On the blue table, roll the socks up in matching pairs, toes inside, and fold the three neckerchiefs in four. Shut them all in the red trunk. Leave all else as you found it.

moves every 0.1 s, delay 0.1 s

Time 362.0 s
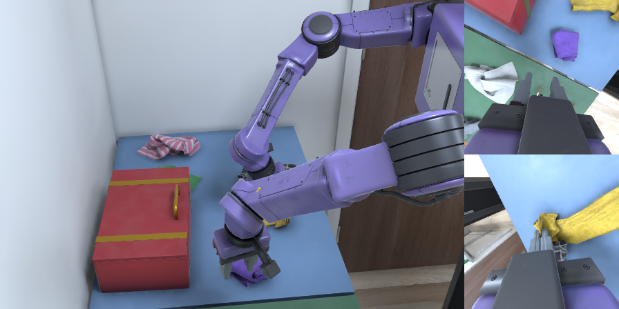C535 R531714495547588499412547502005e554620545 L500691425491597524593500536040e557585373

R489505499500499484500
R489505500500499485500
R490504499500499487500
R494502500499499491500
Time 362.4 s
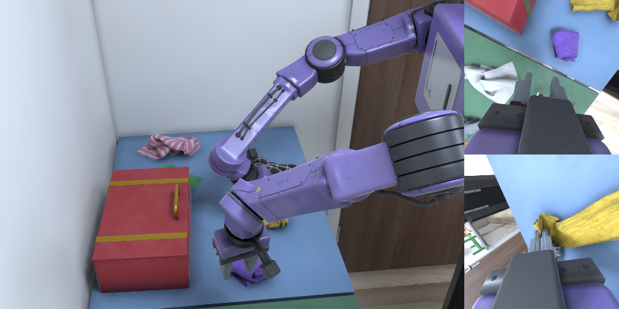C535 R527715495562578500422562501004e557632530 L500691425491597524593500536040e557585373

hold
R500500501500500498500
hold
hold
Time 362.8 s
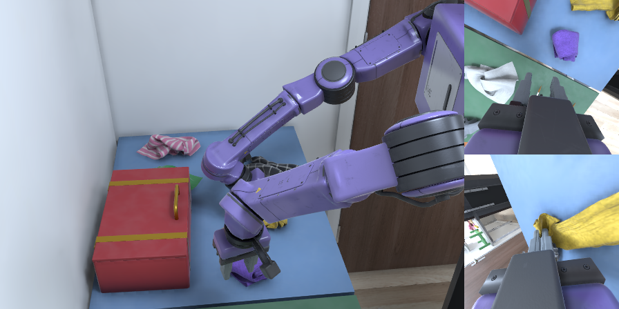C535 R527716494565576500424565500004e561637522 L500691425491597524593500536040e557585373

hold
R500500500
hold
hold
